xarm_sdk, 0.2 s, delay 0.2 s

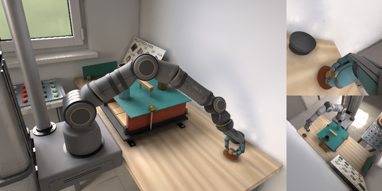R 589 -263 31, 0 0 -100, 50 -87 0, 17, tips 13 23 105, 17 54 105, 3 52 106. Base. Camera -42 -590 601, 45 75 -48, 87 -50 4
arm.set_servo_cartesian([588.9, -263.4, 31.5, -179.8, -0.2, 29.8])
arm.set_gripper_position(182)
arm.move_thumb(12.9, 23.3, 104.8)
arm.move_index(17.5, 54.4, 105.4)
arm.move_middle(3.4, 51.8, 105.6)
base.move(0.0, 0.0, 0.0)

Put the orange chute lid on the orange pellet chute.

arm.set_servo_cartesian([589.1, -263.5, 31.7, -179.8, -0.2, 29.8])
arm.set_gripper_position(2)
arm.move_thumb(15.0, 46.8, 95.6)
arm.move_index(17.0, 40.3, 100.1)
arm.move_middle(3.4, 44.9, 101.4)
base.move(0.0, 0.2, 0.0)
